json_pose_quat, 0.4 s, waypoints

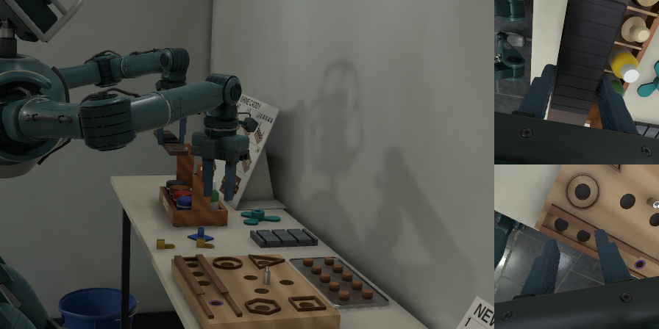R 430 -335 187, 1 0 -100, 66 -75 0, 39. L 434 158 203, -1 0 -100, 100 -5 -1, 44. Base. Camera 16 -1821 574, 30 93 -21, 95 -29 5
{"right": {"position": [0.430, -0.335, 0.187], "rotation": [0.001, -0.935, -0.354, -0.004], "gripper": 0.039}, "left": {"position": [0.434, 0.158, 0.203], "rotation": [0.006, -0.725, -0.689, 0.004], "gripper": 0.044}, "base": [0.000, 0.000, 0.000]}

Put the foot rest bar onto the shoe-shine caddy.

{"right": {"position": [0.430, -0.335, 0.188]}, "left": {"position": [0.440, 0.153, 0.197], "rotation": [0.003, -0.725, -0.689, 0.002], "gripper": 0.034}}
